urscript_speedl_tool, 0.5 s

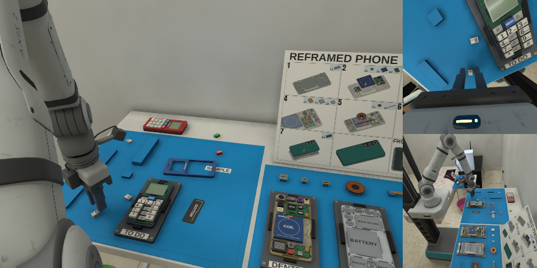R -263 485 490, 0 100 0, 73 1 -68, 21. Camera 518, -3 54 84, 100 6 0

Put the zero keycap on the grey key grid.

speedl(in_tool([-0.003, 0.000, 0.005, 0.00, 0.00, 0.00]), a=5)
rq_move(206)
